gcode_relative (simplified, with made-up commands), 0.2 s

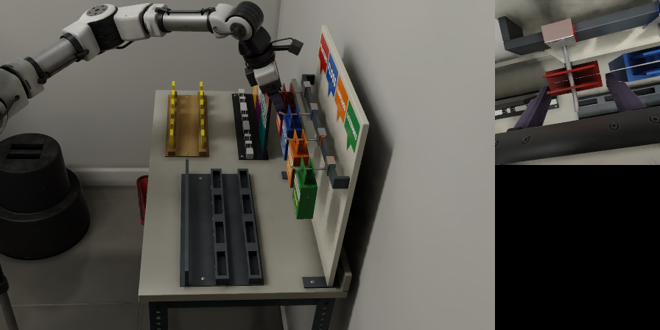R 894 105 247, 43 -1 -90, 0 -100 1, 80. Base. Camera 677 -1064 971, 10 79 -61, 99 -8 6

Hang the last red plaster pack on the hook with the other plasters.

G91 G1 X-6.1 Y0.0 Z0.9
